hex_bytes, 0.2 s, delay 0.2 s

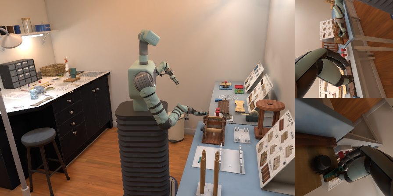R 400 725 1661, 96 -5 -28, 26 54 80, 8, tips 12 28 105, 20 49 105, 5 48 105. L 238 596 2097, 52 84 12, -26 3 96, 23, tips 13 -22 105, 20 -57 106, 6 -57 105. Base. Camera 818, -2 33 94, 100 6 0

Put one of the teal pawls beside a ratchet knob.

800800800800800800FFF8007BB81B80681080A80383B822800800800800800800B76800800800800800800800800800800800800
